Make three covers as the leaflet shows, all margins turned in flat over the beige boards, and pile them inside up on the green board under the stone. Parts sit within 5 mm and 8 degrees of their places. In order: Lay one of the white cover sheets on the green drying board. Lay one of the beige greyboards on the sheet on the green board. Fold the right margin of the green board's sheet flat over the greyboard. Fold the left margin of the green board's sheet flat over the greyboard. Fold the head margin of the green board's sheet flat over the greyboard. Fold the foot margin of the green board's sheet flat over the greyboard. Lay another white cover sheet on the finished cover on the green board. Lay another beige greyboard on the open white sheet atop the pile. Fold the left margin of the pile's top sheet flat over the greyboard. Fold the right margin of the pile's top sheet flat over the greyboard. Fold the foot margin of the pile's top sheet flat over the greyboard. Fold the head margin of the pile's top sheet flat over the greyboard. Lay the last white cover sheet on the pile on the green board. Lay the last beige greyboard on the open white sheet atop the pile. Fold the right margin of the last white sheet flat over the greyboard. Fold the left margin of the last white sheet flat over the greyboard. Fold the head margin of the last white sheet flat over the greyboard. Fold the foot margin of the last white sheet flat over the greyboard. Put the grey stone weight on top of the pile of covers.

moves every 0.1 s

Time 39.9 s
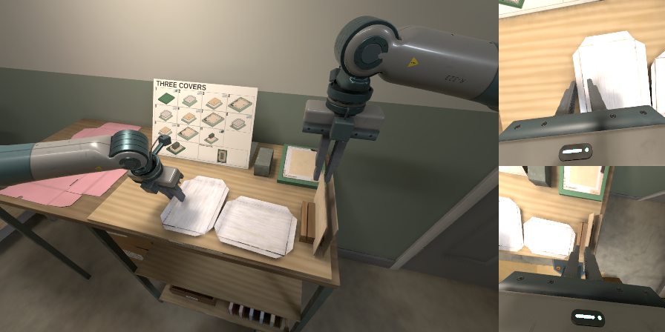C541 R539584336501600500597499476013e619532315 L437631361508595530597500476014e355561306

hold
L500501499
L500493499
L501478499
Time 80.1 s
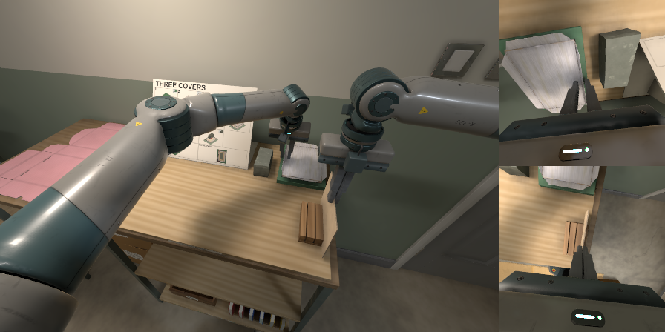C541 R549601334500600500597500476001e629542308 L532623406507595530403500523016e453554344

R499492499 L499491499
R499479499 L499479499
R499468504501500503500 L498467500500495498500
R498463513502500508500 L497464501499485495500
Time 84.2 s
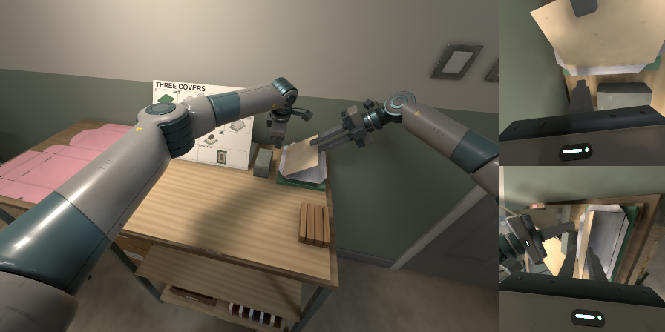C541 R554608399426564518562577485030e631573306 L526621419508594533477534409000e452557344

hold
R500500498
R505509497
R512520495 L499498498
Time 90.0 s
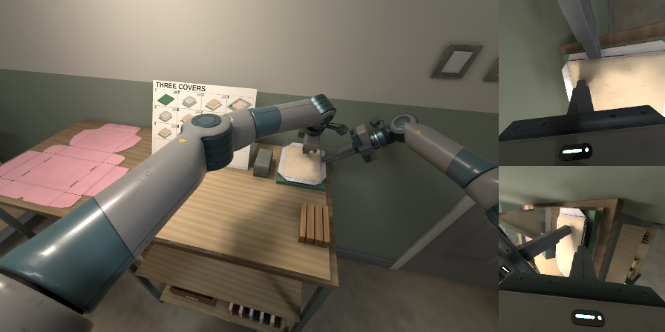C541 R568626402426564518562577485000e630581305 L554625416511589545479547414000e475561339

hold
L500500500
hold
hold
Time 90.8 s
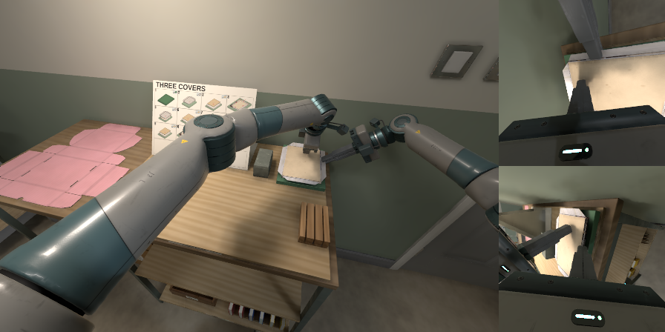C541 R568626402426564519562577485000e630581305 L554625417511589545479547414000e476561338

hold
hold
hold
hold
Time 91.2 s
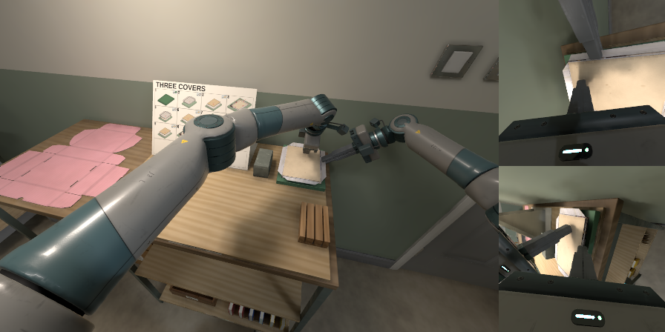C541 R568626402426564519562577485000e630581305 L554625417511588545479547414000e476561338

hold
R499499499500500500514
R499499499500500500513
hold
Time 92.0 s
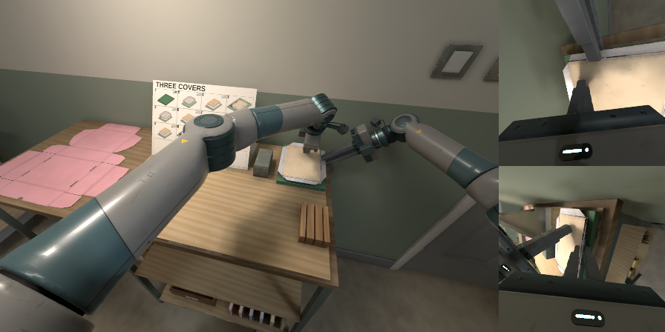C541 R568625402425564518562577484013e630581305 L555625417511589545479546414000e476561338

R510486496 L498482498
R508483497499500496500 L493475498500500499500
R503480501497500489500 L484468500498500497500
R492481508496499482500 L471472502495501494500
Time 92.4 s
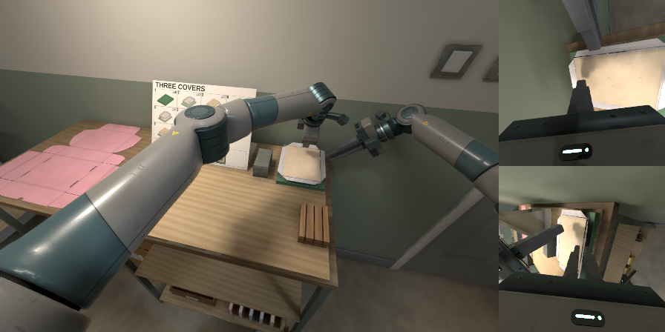C541 R571619402430570517568572483013e631577305 L551616417513589544480546414000e472556340

R479486515494499477500 L457482504492501492500
R472495517494500475500 L447498505491501492500
R472504516494500475500 L444509506491501492500
R481507511496501481500 L451518504491501493500
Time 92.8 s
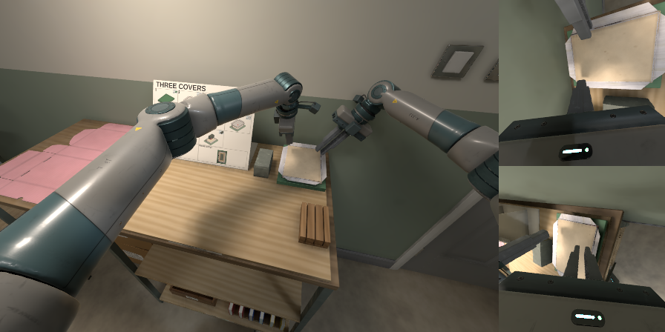C541 R563619408453588511585548479013e620566317 L534616419522591535483539409000e453557344

R490504506498501489500 L461522502492501493500
R498501501 L474521501494500495500
L487512500
L495504499
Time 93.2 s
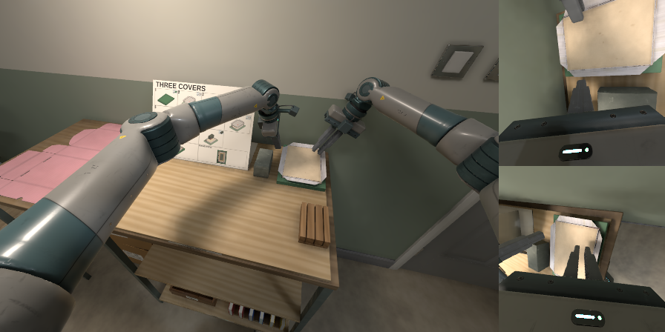C541 R561619409459591510588542478013e615563320 L526622420527592529485534407000e442563345

hold
hold
hold
hold
hold
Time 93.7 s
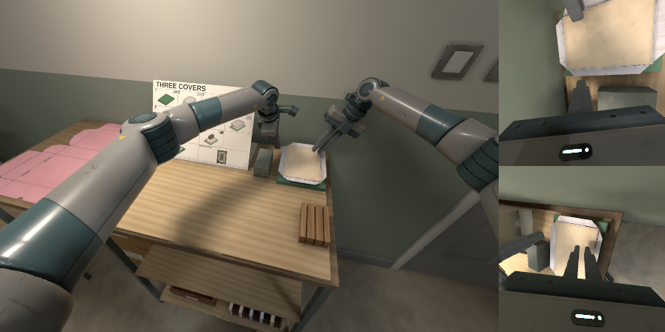C541 R561620409459591510588543478013e615563320 L526622420527592529485534407000e442563345

hold
hold
hold
L500499498
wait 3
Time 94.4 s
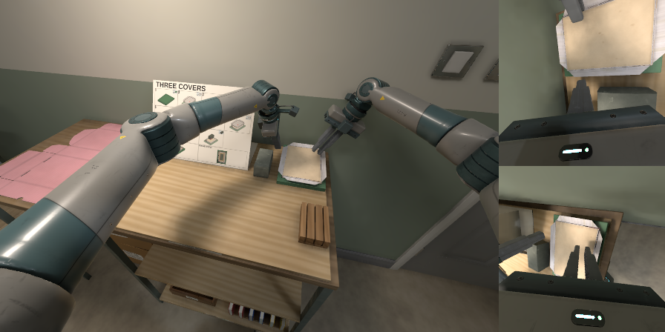C541 R561620409459590510588543478013e615563320 L526622420527592529485534407000e442563345

R498509499500499500487 L497500499
R497518499 L496503499
R497519499 L498512499
R498512500 L502519498
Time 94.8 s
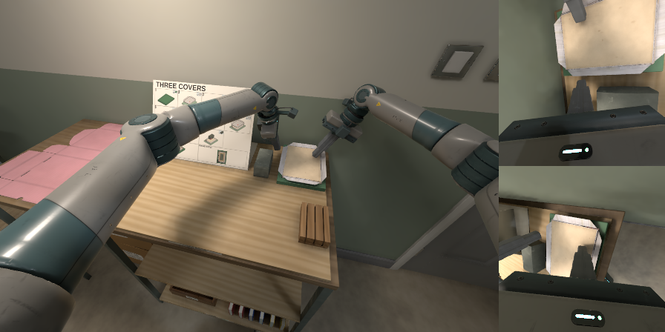C541 R561625409458590510588543479000e615566320 L526625420527592529485533407000e442564345

R499505499 L505516497
L505508497
L503500498
L501497499
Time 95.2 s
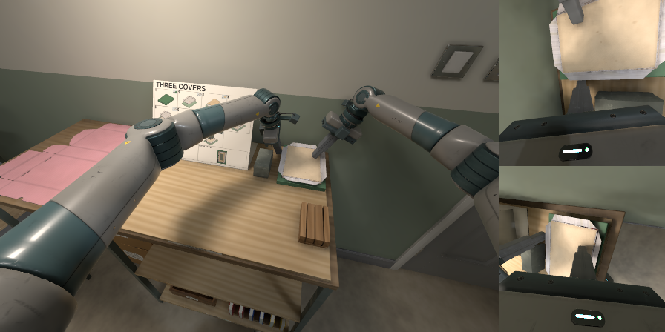C541 R561625409458590510588543479000e615566321 L528628419527592529485533407000e444566345

L501494499
R499501499 L501492499
L501491498
L502491498
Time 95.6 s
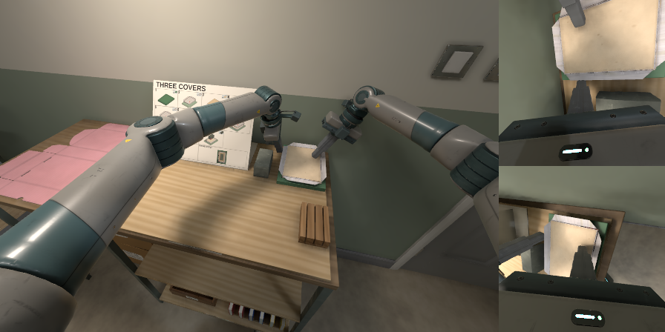C541 R561626409458590510588543479000e614566321 L528626419527592529485534407000e444565345

L504492498
L506492497
L509494496
L513496495
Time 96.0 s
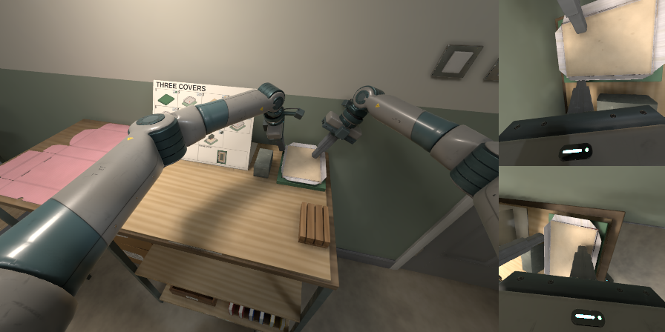C541 R561625409458590510588543479000e614566321 L531624418527592529485534407000e446564345

L521499493
L526501492
L521503493
R499499499 L509505497
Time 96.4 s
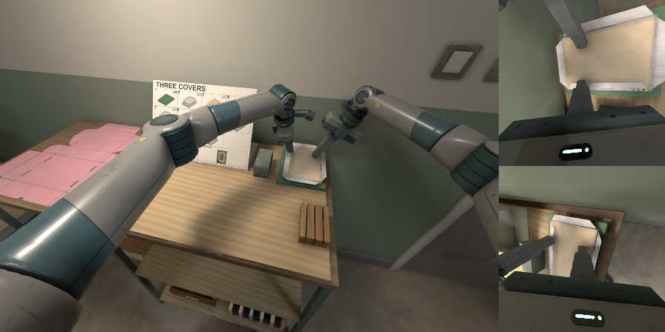C541 R561625409458590510588543479000e614566321 L539625416527592529485533407000e453564344

R499490499 L500504499
R501480498
R514477495
R529485491 L498501499
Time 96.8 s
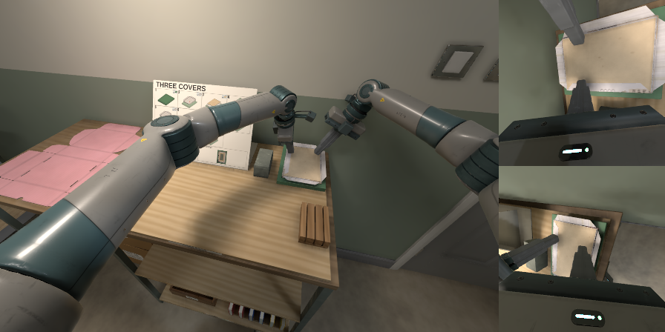C541 R564620408459591510588542479000e616564320 L539625416527592529485534407000e454564344

R540501488
R539514489
R523524493
R504525498500500499500
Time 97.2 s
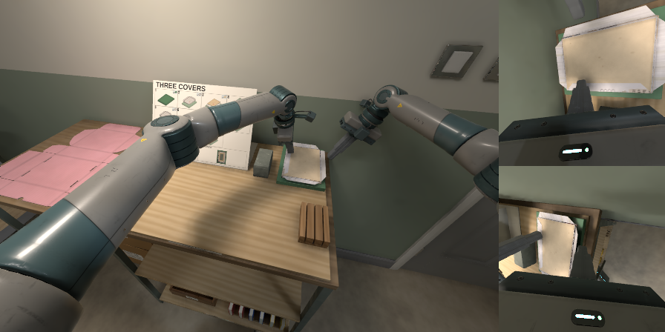C541 R575625406458590510588543479000e622566316 L539625417527592529485534407000e453564344

R492517500e493506504
R491504501
R494494500
R494490500
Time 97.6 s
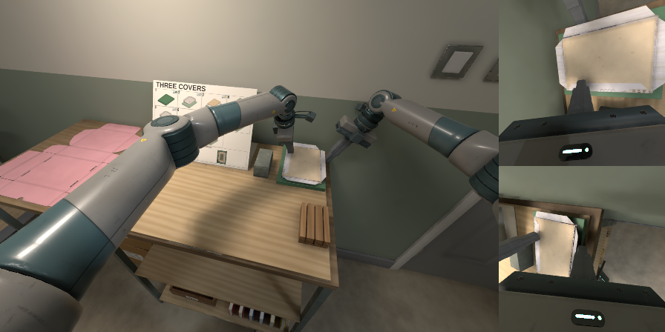C541 R573628406459591510588542479000e621567316 L539625417527592529485534407000e453564344

R494490500
R492491501
R490493501
R486495502
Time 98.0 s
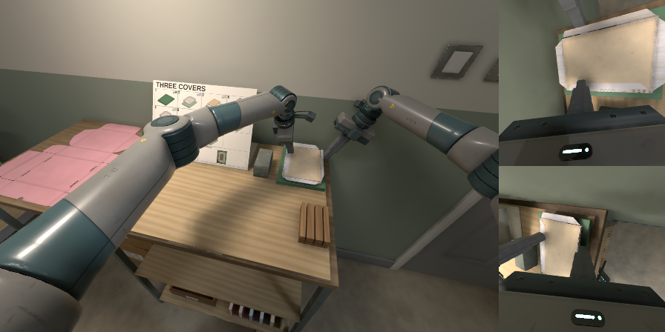C541 R570625407459591510588542479000e620565317 L539625417527592529485534407000e453564344

R479496504
R474498505
R480501504
R490504501
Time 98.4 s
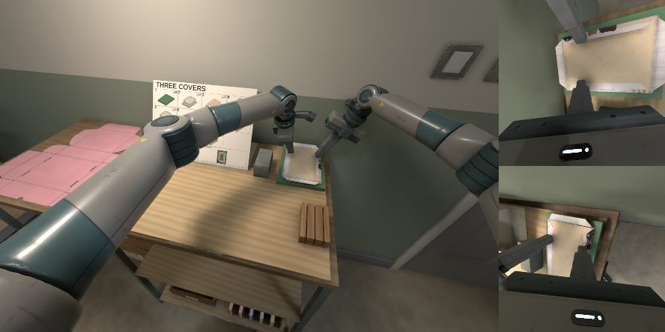C541 R563625408459591510588542479000e616565320 L539625417527592529485534407000e454564344

hold
R499502499
hold
R499501499
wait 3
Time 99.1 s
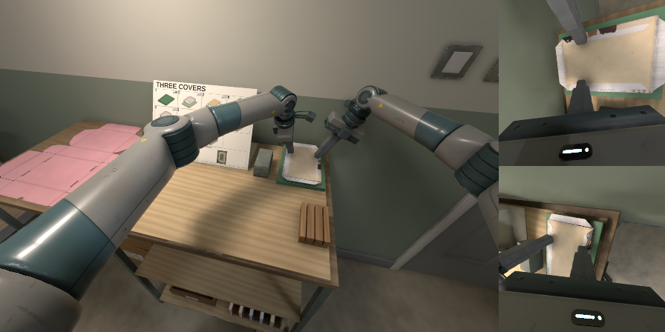C541 R563625409459591510588542479000e616566320 L539625417527592529485534407000e454564344

L498490498
L499477496500501499500
L499465487
L499460476501502498500
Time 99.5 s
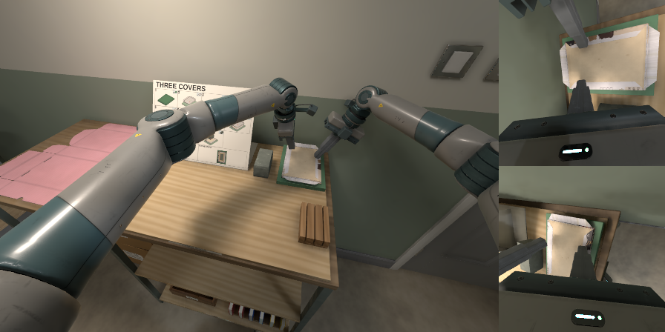C541 R563625408459591510588542479000e616566320 L539617414528591529484534407000e452561344

L500466460501503497500
L500474448502504496500
L500485440501504496500
L500493436501504496500
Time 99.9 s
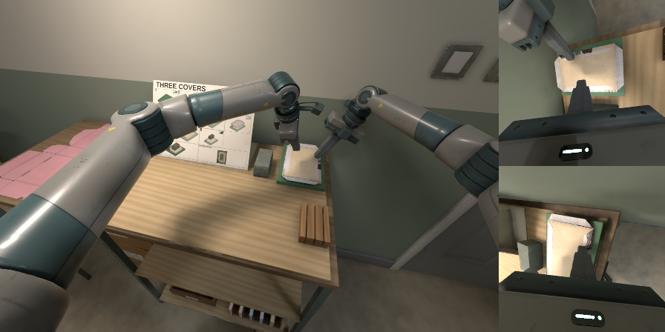C541 R563625409459591510588542479000e616566320 L540609397533589530482538409000e439557345

L501501435501504496500e475504500
L502507435501504496500
L503516439501504496500
L503524445501504496500
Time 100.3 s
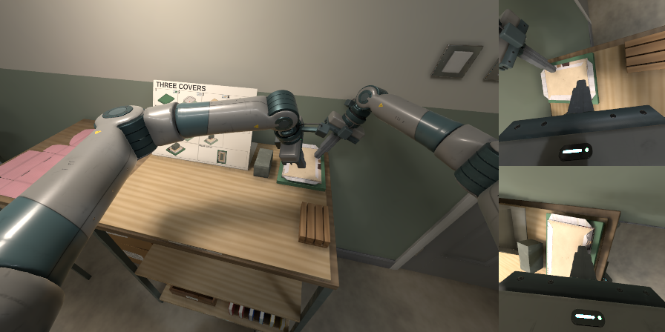C541 R563625409459591510588542479000e616566320 L541612375539587531480541411000e431559345

L504533462501504496500
L505538481501503497500
L504538498500502498500
L504532507e502521497
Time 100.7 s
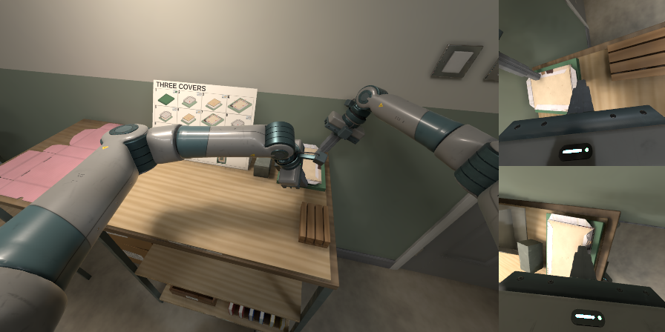C541 R563625409459591510588542479000e616566320 L542625369543585531479543412000e429570344

L502520509e503512498
L501508506e504502500
Le502502500
L500497501
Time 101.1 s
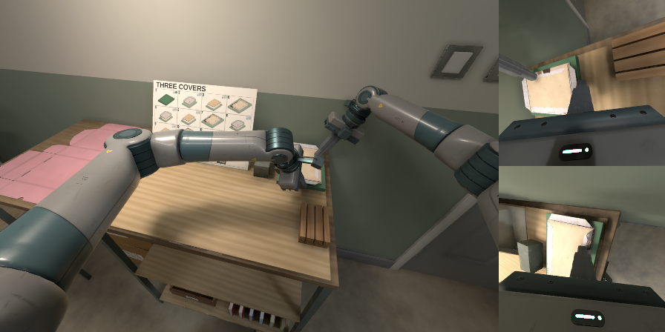C541 R563625409459591510588542479000e616566320 L543629371543585530478542412000e430572344

L499495501
L500492501
L499491502
L500491503
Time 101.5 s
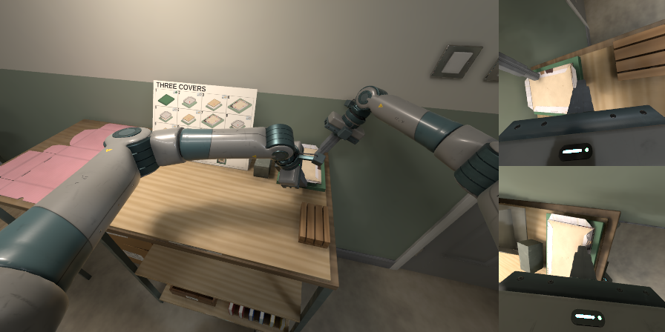C541 R563626409459591510588542479000e616566320 L543626372543585530478542412000e430572344

L500492504
L501493505
L501494508
L502495512
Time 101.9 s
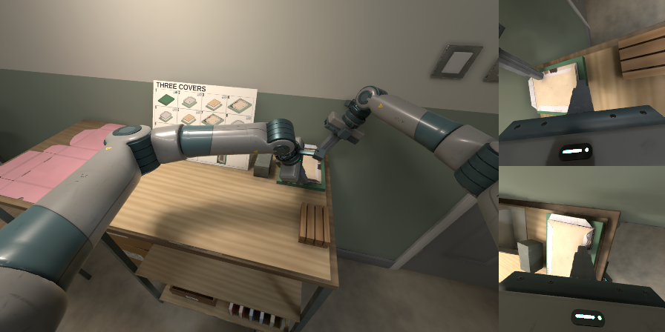C541 R563626409459591510588542479000e616566320 L544624374543585530478542412000e430570344

L504496520
L505498524
L504501518e510498501
R499499499 L502504508
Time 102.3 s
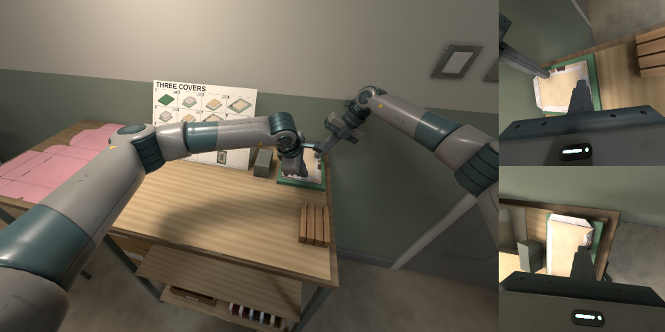C541 R563625409459591510588542479000e616566320 L546624381543585530478542412000e433569345

R499489499501500500500
R497477502502500499500 L499502499
R492467514508501497500
R486466529513501494500
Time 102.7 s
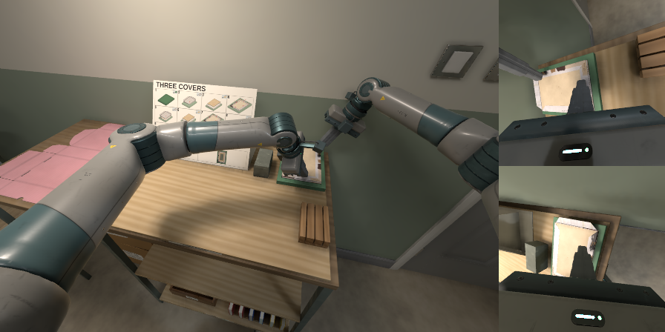C541 R562618412461591515589541480000e616563320 L546625382543585531478543412000e433569345

R479477544517501491500
R476492552519501490500
R480510549517501490500
R487523540514501492500
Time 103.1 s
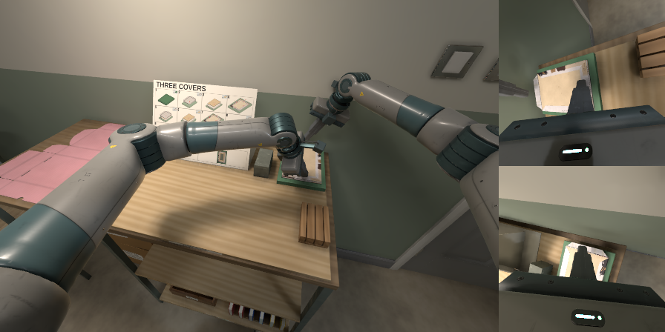C541 R555616429472590534593534487000e607560326 L546625382543585531479543412000e434569345

R495529527509501495500
R499528515
R500518505
R500507498
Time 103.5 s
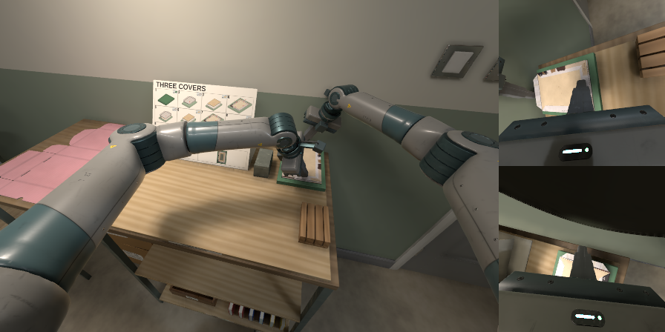C541 R554625434474588539594532489000e602564328 L546625382543585531479543412000e433569345

R498498493
R498492491
R498491491
R498492490
